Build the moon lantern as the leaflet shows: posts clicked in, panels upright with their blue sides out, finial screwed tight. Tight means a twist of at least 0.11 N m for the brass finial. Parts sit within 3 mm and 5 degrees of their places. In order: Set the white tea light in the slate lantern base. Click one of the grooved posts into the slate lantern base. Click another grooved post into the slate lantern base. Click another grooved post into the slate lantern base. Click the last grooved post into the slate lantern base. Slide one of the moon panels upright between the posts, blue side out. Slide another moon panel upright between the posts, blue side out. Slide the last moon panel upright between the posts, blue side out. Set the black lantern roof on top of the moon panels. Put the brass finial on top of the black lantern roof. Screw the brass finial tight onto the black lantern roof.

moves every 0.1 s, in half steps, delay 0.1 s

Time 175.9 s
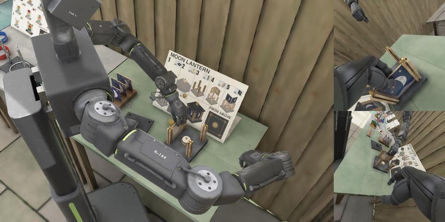C549 R572737392500600501456499590018t512517605i513561605m505536562r492533555l482533550e522672341 L515771471500600491433507574008t513471604i519450607m503451604r490453602l478455592e448696535

Lt500501500i499499499m500499501l499493500
L496496499t500502500i499499499m500498501r500496500l500494500
L496480501t500503500i500499500m500497501r500497500l500495500
L493460502500502500500
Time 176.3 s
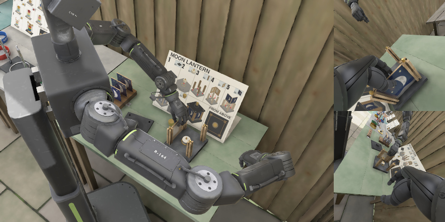C549 R572737392500600501456499590018t512517605i513561605m505536562r492533555l482533550e522672341 L515770470500600491433507574012t513473604i517448605m503449605r490448602l477447592e448696535

L478440516502510501500i500499500
L456426530503520499500e476442545
L433420547503532499500e456432555
L417418558502540501500
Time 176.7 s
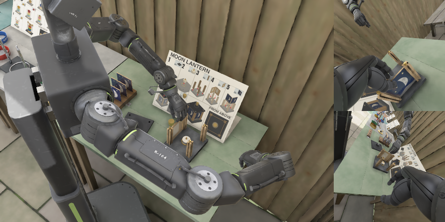C549 R572737392500600501456499590018t512517605i513561605m505536562r492533555l482533550e522672341 L511760474500600492438506579015t513475604i518447605m503447606r490446602l477445592e444688542

L406428565502544501500
L403440568502546501500
L400460570502548501500
L400478572503550503500
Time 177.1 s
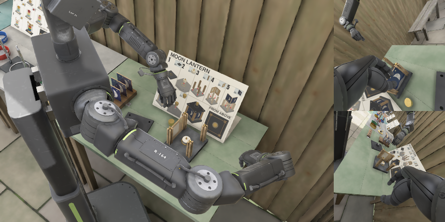C549 R572737392500600501456499590018t512517605i513561605m505536562r492533555l482533550e522672341 L496749485499600494460505591015t513475604i517447605m503447606r490446602l477445592e430679550

L400496572503550503500
L400512572502548501500
L398524571502548501500
L398534571502548501500
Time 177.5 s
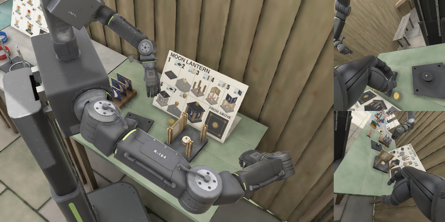C549 R572737392500600501456499590018t512517605i513561605m505536562r492533555l482533550e522672341 L479748497498600496487504599015t513475604i517447605m503447606r490446602l477445592e417676552

L397540573502550501500
L399544574503550499500
L398546571503550499500
L398548571504548499500e466490499
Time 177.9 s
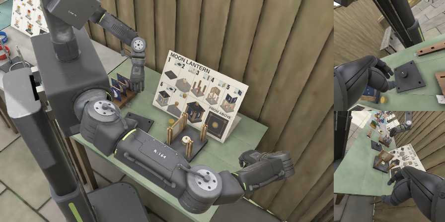C549 R572737392500600501456499590018t512517605i513561605m505536562r492533555l482533550e522672341 L462755509499600498516503599015t513475604i517447605m503447606r490446602l477445592e408674552

L398548571504548499500e471490499
L400546572503548499500
L408542566503544499500
L418536557502538501500
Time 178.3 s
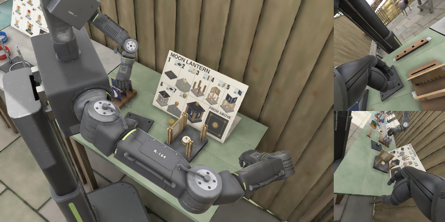C549 R572737392500600501456499590018t512517605i513561605m505536562r492533555l482533550e522672341 L446763522500600499543501590015t513475604i517447605m503447606r490446602l477445592e402672552

L437528544502530501500
L454520531502522501500
L473512518
L487504508500506500500
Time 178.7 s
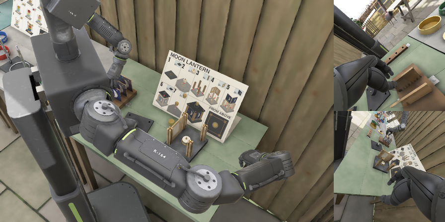C549 R572737392500600500456499590018t512517605i513561605m505536562r492533555l482533550e522672341 L436768529500600500557500582015t513475604i517447605m503447606r490446602l477445592e400672551

hold
hold
L498500499
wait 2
L499514497
L499528497
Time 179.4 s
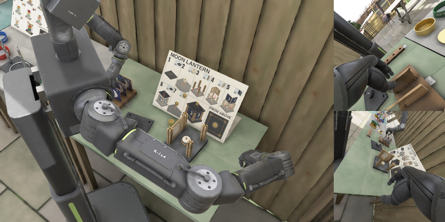C549 R572737392500600501456499590018t512517605i513561605m505536562r492533555l482533550e522672341 L435768530500600500559500581015t513475604i517447605m503447606r490446602l477445592e400672551

L499536496
L501534498
L501522498503500499500
hold
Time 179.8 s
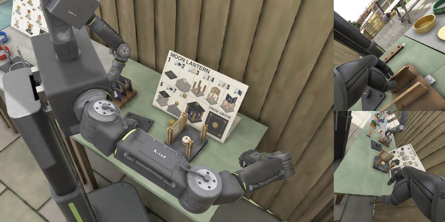C549 R572737392500600500456499590018t512517605i513561605m505536562r492533555l482533550e522672341 L435774529500600500559500581015t513475604i517447605m503447606r490446602l477445592e403675551

hold
Lt500497500i500503500m500504500r500503500l500503500
Lt500495500i500505500m500506500r500506500l500505500
Li500506500m500506500l500505500
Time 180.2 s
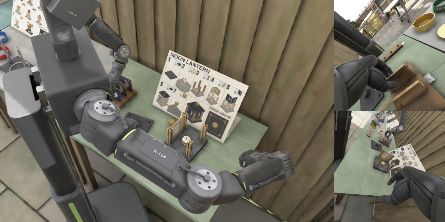C549 R572737392500600501456499590018t512517605i513561605m505536562r492533555l482533550e522672341 L435775529500600501559499581012t513473604i517448606m503449606r490448603l477446592e403676551

Lt500495500i500506500m500506500r500506500l500505500
Lt500496500i500506500m500506500r500506500l500505500
Lt500496500i500506499r500505500l500505500
Lt500496499i500503499m501502499r500506499l500507500
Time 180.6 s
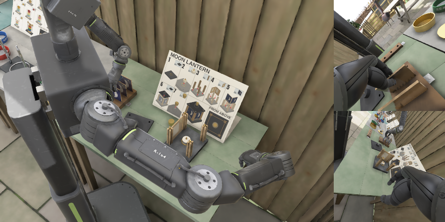C549 R572737392500600501456499590018t512517605i513561605m505536562r492533555l482533550e522672341 L435775529500600501559499581002t513469605i518455606m503455606r490455603l477453592e403675551

Lt501490496i500503498m501502498
Lt501484493i499505497m501503497r500502499
Lt502483493r500503499
Li499506498m500504498
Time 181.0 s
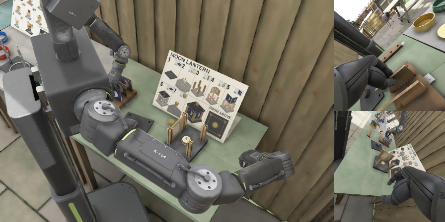C549 R572737392500600500456499590018t512517605i513561605m505536562r492533555l482533550e522672341 L435775529500600501559499581000t513468604i517456605m504456605r489457603l476458592e403676551

Ll501502499
L498496499500498500500r501504498
L498480499
L501462496500496500500r501504498
L511444487500488500500
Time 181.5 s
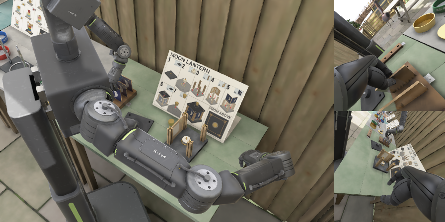C549 R572737392500600500456499590018t512517605i513561605m505536562r492533555l482533550e522672341 L435772529500600501558499581000t513469604i517457605m503456605r489457603l476458592e401674551

L524438474498478499500
L538438462498466499500
L548442453498458499500t500485495i500509497r501501499
L553446448498454499500
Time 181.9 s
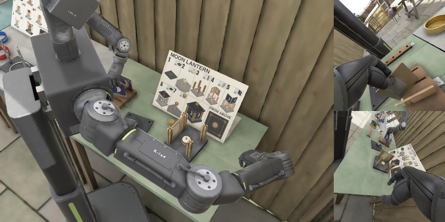C549 R572737392500600501456499590018t512517605i513561605m505536562r492533555l482533550e522672341 L441762524500600501544499590000t514467604i517454606m503457605r489460602l477460591e398670551

L556446447499452497500
L555446449499452497500
L556446447497452497500i500510495r499500500
L554446447497452497500
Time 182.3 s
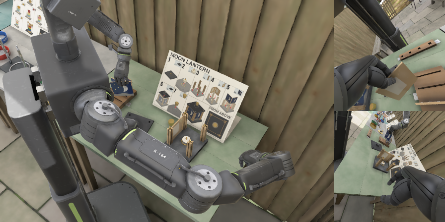C549 R572737392500600501456499590018t512517605i513561605m505536562r492533555l482533550e522672341 L451753515501600501517499599000t514467604i517455606m503457605r490459602l477460591e397668552

L556446447497452497500
L556446447499452497500
L556446447499452497500t499486494i499509497r501502499
L557446445499452497500
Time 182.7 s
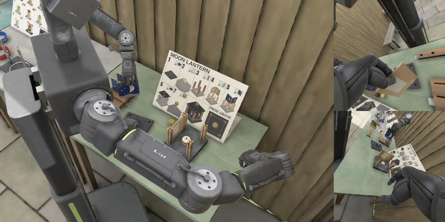C549 R572737392500600501456499590018t512517605i513561605m505536562r492533555l482533550e522672341 L460743506502600501489499599000t514467604i518455605m503456605r489458602l477460591e397667552

L556448447497452497500e520496505
L556450447497452497500e523498506
L557454450499452496500e532500506
L558460452499452496500r500501500
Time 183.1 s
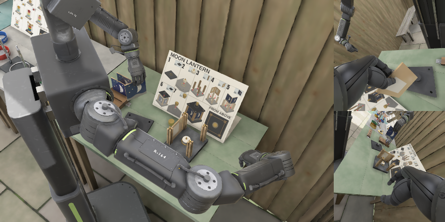C549 R572737392500600501456499590018t512517605i513561605m505536562r492533555l482533550e522672341 L472734496502600501458500591000t514467604i518455606m503456605r490458602l477460591e401667553

L561464457499452496500
L562472460499452497500
L565478463499452497500
L566486467499452496500
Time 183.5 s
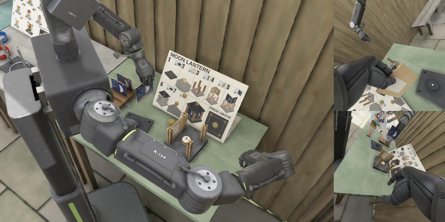C549 R572737392500600500456499590018t512517605i513561605m505536562r492533555l482533550e522672341 L481730490503600502437500578000t514467604i518455606m503456605r489458602l477460591e410669553

L569490471501452496500
L570498475501452496500
L571504478501452496500
L572508480501452496500
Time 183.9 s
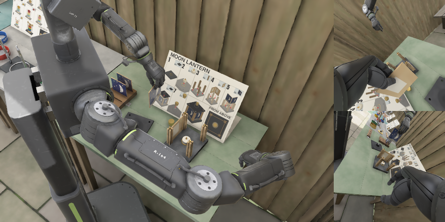C549 R572737392500600500456499590018t512517605i513561605m505536562r492533555l482533550e522672341 L493729486503600503418501557000t514467604i518455606m503456605r489458602l477460591e422675552

L574512481501452498500
L574512481501452498500
L573514483503452499500
L573512483503452497500
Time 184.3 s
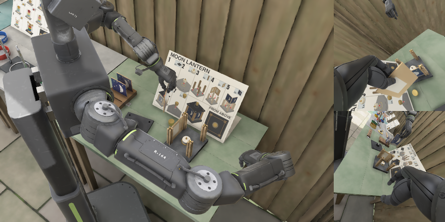C549 R572737392500600500456499590018t512517605i513561605m505536562r492533555l482533550e522672341 L506731483502600504405501532000t514467604i518455606m503456605r489458602l477460591e435682547

L573514483503452497500t498486494i498510496m500503499r501502499
L573512483503452497500e579534449
L573512483503452499500e584518446
L572514482503452499500e590498446
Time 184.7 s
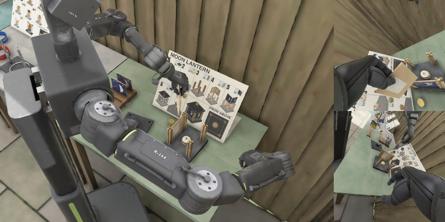C549 R572737392500600501456499590018t512517605i513561605m505536562r492533555l482533550e522672341 L521734479501600506400501501000t513467604i516455606m503456606r490459602l477460591e449688539

L572514482503452499500e592482447
L568512485503454499500e588476445
L563512488503458499500r500501500e580472445
L547520491503468499500e562476453
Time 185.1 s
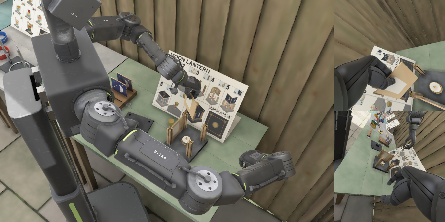C549 R572737392500600501456499590018t512517605i513561605m505536562r492533555l482533550e522672341 L532736476500600507403501477000t513467604i516455606m503456606r490458602l477460591e464685530

L532526494503478499500e544480464
L513520498e527488477
L504510501
L497502501500498500500
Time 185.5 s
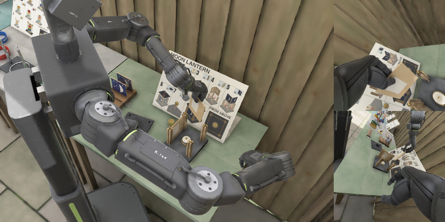C549 R572737392500600501456499590018t512517605i513561605m505536562r492533555l482533550e522672341 L536739476499600508405502468000t513467604i516455606m503456606r490458602l477460591e469682525

L497500501
hold
hold
hold
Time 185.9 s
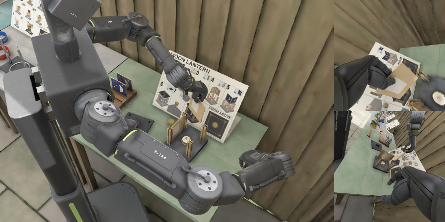C549 R572737392500600501456499590018t512517605i513561605m505536562r492533555l482533550e522672341 L536740475499600508406502467000t513467604i516455606m503456606r490458602l477460591e469682525

hold
hold
hold
L495498503
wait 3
L496498501503506492500e501488504
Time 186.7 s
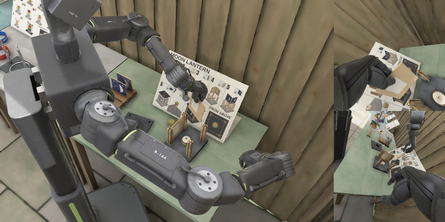C549 R572737392500600501456499590018t512517605i513561605m505536562r492533555l482533550e522672341 L536740476499600508406502467000t513467604i516455606m503456606r490458602l477460591e469682525

L495500503504508489500e502480507
L496510501504508489500
L499518497
L502520494
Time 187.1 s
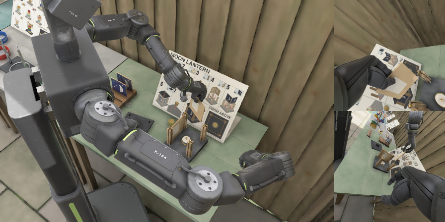C549 R572737392500600501456499590018t512517605i513561605m505536562r492533555l482533550e522672341 L536740476505599510405507471000t513467604i516455606m503456606r490458602l477460591e469681526

L504516495
L504508495
L505502497
L504500499500498500500
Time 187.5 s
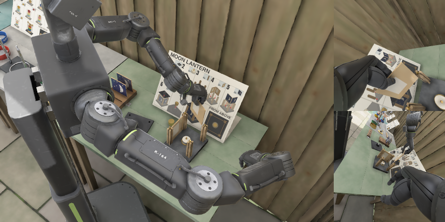C549 R572737392500600501456499590018t512517605i513561605m505536562r492533555l482533550e522672341 L537743475505599510404508471000t513467604i516455606m503456606r490458602l477460591e470682525

L502498501500494500500e509496492
L496498499500482500500e518490485
L494498494501470498500e533474471
L492498487498462499500e553440455
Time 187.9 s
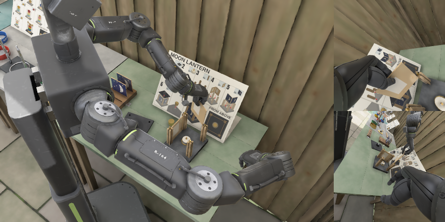C549 R572737392500600501456499590018t512517605i513561605m505536562r492533555l482533550e522672341 L538743475504599510406507466000t513467604i516455606m503456606r490458602l477460591e473680522

L490498486500458500500e564412441
L489498488500458500500e563406433
L488496492502460501500e553416429
L491496495500470500500e535444446
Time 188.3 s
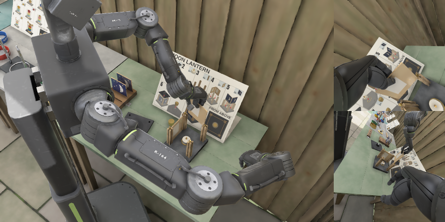C549 R572737392500600501456499590018t512517605i513561605m505536562r492533555l482533550e522672341 L537744472502599511417508444000t513467604i516455606m503456606r490458602l477460591e483666512

Le516476472
L496496501
hold
hold
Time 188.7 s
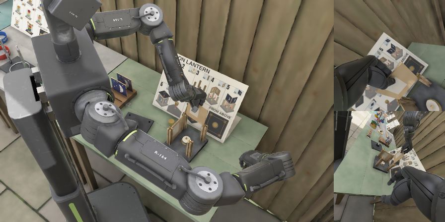C549 R572737392500600501456499590018t512517605i513561605m505536562r492533555l482533550e522672341 L536743472501599511423508436000t513467604i516455606m503456606r490458603l477460591e484663509

hold
hold
hold
L497500501499502497500e500496500
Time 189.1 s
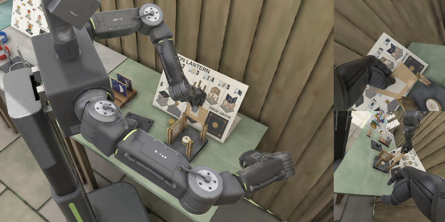C549 R572737392500600501456499590018t512517605i513561605m505536562r492533555l482533550e522672341 L536743471501599511423508436000t513467604i516455606m503456606r490458603l477460591e484663509

L495500503e503490497
L494502504497502495500t498487495e504484495
L492502504497500497500e500486500
L494502504495500496500e499492502
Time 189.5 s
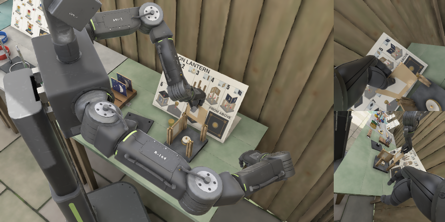C549 R572737392500600501456499590018t512517605i513561605m505536562r492533555l482533550e522672341 L536744472503599510423509437000t513467604i516455606m503456606r490458603l477460591e485661509

L492506506495500496500
hold
L495500503499500497500
hold
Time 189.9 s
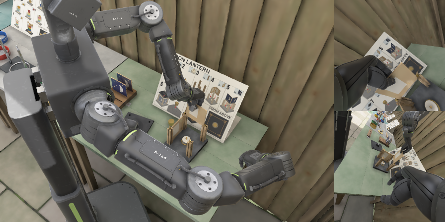C549 R572737392500600501456499590018t512517605i513561605m505536562r492533555l482533550e522672341 L535745472505600508423509437000t513467604i516455606m503456606r490458602l477460591e484660510

hold
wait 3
L494514504499498497500
L492530506497498497500
L492548506496498494500
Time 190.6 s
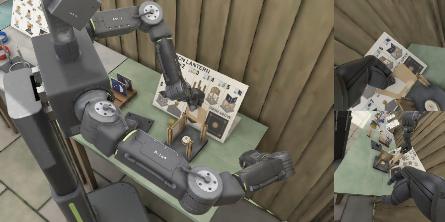C549 R572737392500600501456499590018t512517605i513561605m505536562r492533555l482533550e522672341 L535747473506600507424509436000t513467604i516455606m503456606r490458603l477460591e484662510

L492560504e498542493
L495576503e499554483
L496586501e500562475
L496584501e494568479
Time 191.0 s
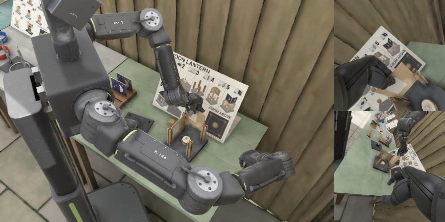C549 R572737392500600501456499590018t512517605i513561605m505536562r492533555l482533550e522672341 L534757473507600506424509435000t513467604i516455606m503456606r490458603l477460591e484671508

L496572501e487570487
L495554503e482562496
L497538503e484548499
L497522503
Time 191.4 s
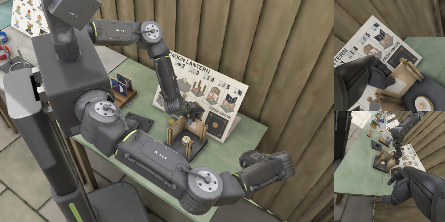C549 R572737392500600501456499590018t512517605i513561605m505536562r492533555l482533550e522672341 L534769473507600506424509436000t513467604i516455606m503456606r490458603l477460591e482681506

hold
hold
hold
hold
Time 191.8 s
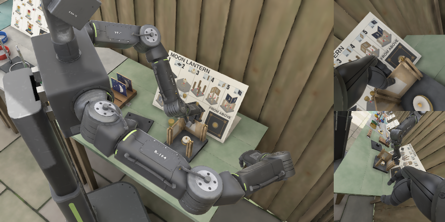C549 R572737392500600501456499590018t512517605i513561605m505536562r492533555l482533550e522672341 L534771473508600506424510436000t513467604i516455606m503456606r490458603l477460591e481683506

Lt499490496i500508497m500502499
Lt500497499i500503499m500501500r500501500
Lt500501500i500499500m500499500r500499500l500499500
Lt500501500i500498500m500498500r500498500l500498500
Lt500502500i500498500m500498500r500497500l500497500
Lt500502500i500498500m500497500r500497500l500497500
Lt500504500i500495500m500494500r500494500l499495500
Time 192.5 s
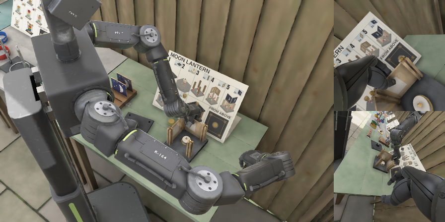C549 R572737392500600501456499590018t512517605i513561605m505536562r492533555l482533550e522672341 L534771473508600506424510436004t513470604i516452606m503454606r490456603l477457591e481683506

Li500496500r500493500l499491500
Lt500501500i501498500
Ll500494501
L498494499t500502500i501498499m500498499r500497500l500495501
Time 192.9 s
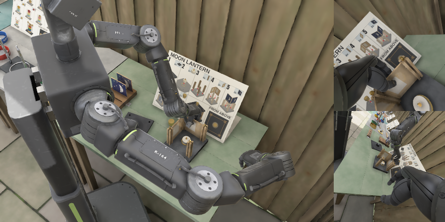C549 R572737392500600501456499590018t512517605i513561605m505536562r492533555l482533550e522672341 L534771473508600506424510436011t513473604i517449606m503449606r490449603l476449591e481683506

L498480499
L495462503500502500500i500498500
L484448511500512500500
L470444519499522502500
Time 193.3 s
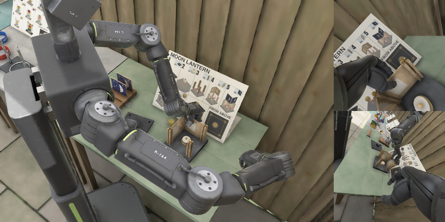C549 R572737392500600501456499590018t512517605i513561605m505536562r492533555l482533550e522672341 L534767473508600506424510436015t513474604i517447605m503447605r490447603l476445592e481679509

L458448530499534502500e470458576
L450452536499542502500e459460583
L447456539499546502500
L445458538497546501500e441460586
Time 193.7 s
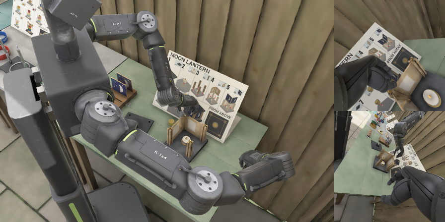C549 R572737392500600501456499590018t512517605i513561605m505536562r492533555l482533550e522672341 L528759478508600504412509453015t513475604i517447605m503447605r490447603l476445592e475672523

L444458536497546501500e426472589
L443458538499548502500e411486588
L445456538499548502500e402490583
L444456540499548502500e401482574
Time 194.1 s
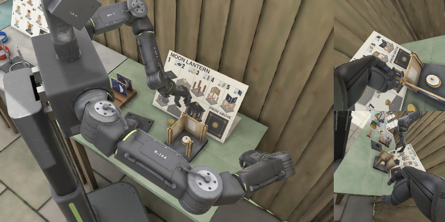C549 R572737392500600501456499590018t512517605i513561605m505536562r492533555l482533550e522672341 L519751484508600501403508479015t513475604i517447605m503447605r490447603l476445592e461668538

L444458540499546502500e402476564
L445458538499548502500e403468556
L447458539499548502500e399468550
L447456539499548502500e400470540
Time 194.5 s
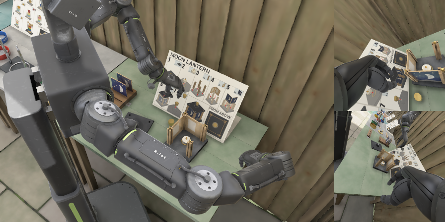C549 R572737392500600501456499590018t512517605i513561605m505536562r492533555l482533550e522672341 L509744490507600499400507507015t513475604i517447605m503447605r490447603l476445592e444663548

L447458539499546502500e404466533
L445458538501546503500e413462526
Re501502503 L445462538501548503500e420456517
L445464536499548502500e431448510
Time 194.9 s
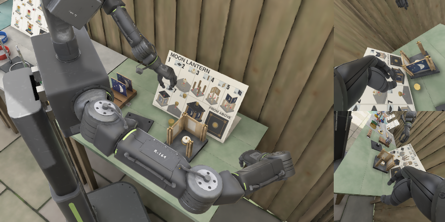C549 R572737392500600501456499590018t512517605i513561605m505536562r492533555l482533550e522672341 L500737497505600498406505534015t513475604i517447605m503447605r490447603l476445592e428657553

L447470537499548502500e446442505
L449476538499546502500e458442500
L451486538502544501500e453468501
L451494538502544501500e440506503
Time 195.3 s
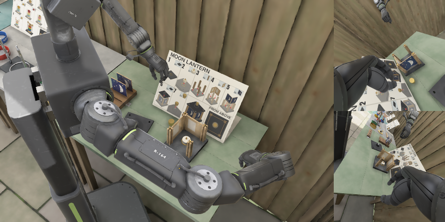C549 R572737392500600501456499590018t512517605i513561605m505536562r492533555l482533550e522672341 L491732503504600497419505559015t513475604i517447605m503447605r490447603l476445592e418649554

L447504537501546503500e434538503
L445510536499548502500e441548501
L444520536499548502500e454544499
Re499504502 L445528536499548502500e467538497
